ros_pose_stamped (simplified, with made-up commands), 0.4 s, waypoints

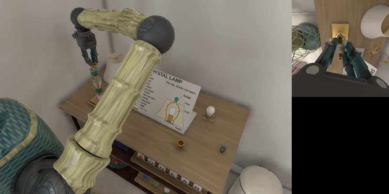R 626 204 321, 0 1 -100, 97 -26 0, 25. Base. Camera 30 -544 943, 58 40 -71, 54 -84 -3
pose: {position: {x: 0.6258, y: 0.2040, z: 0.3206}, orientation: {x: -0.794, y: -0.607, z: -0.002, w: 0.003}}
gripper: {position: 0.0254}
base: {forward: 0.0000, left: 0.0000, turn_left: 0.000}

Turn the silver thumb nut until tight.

pose: {position: {x: 0.6265, y: 0.2047, z: 0.3194}, orientation: {x: -0.972, y: -0.234, z: -0.002, w: 0.003}}
gripper: {position: 0.0155}
